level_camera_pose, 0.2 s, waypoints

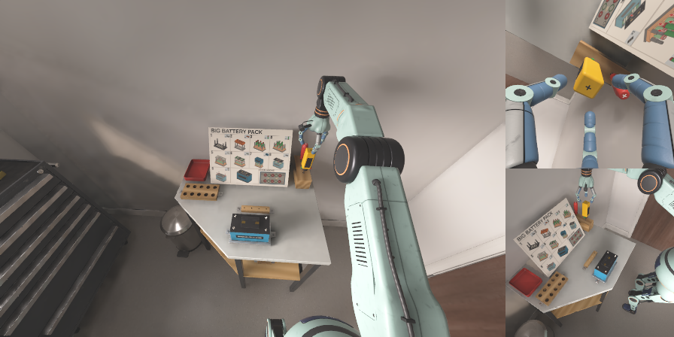R 268 486 610, -1 100 -1, 7 1 100, 69, tips 0 -43 147, 37 21 147, -37 22 147. Base. Camera 741, 0 72 69, 100 0 0
R567621402499600499507501600069t500500500i500500500m500500500 B500500500

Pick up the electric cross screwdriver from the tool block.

R567622404499600500507500600070t500499500
